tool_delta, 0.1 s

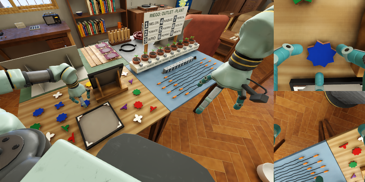R 278 313 246, 0 100 0, -92 0 39, 142, tips 0 -82 147, 71 41 147, -71 41 147. L -353 567 427, 0 100 0, 46 0 89, 68, tips 0 42 146, 36 -21 146, -36 -21 147. Base. Head 23 47. Camera 600, 0 74 68, 100 0 0

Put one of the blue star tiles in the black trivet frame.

R500500500500500500500 L500499514500500500490t500495500i496502500m504503500 B500500500
